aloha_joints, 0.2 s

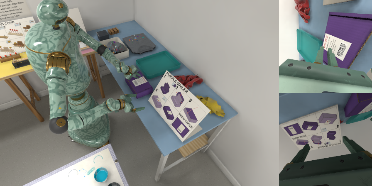R joints -10 70 -15 120 1 -21 74, 472 -344 195, 88 27 -38, -28 96 2, 110. L joints 49 -5 -69 76 35 -113 -152, 531 -32 129, 65 20 -73, -70 -20 -68, 14. Torso joints 397. Base. Camera 345 -1003 1058, 13 64 -76, 98 -20 0
[0.863, -0.082, -1.207, 1.330, 0.602, -1.973, -2.647, 0.13, -0.178, 1.230, -0.257, 2.090, 0.025, -0.362, 1.286, 1.00, 0.397, 0.000, 0.000, 0.000]

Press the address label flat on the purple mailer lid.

[0.948, -0.081, -1.244, 1.145, 0.588, -1.748, -2.739, 0.13, -0.179, 1.231, -0.256, 2.090, 0.025, -0.361, 1.286, 1.00, 0.397, 0.000, 0.000, 0.000]
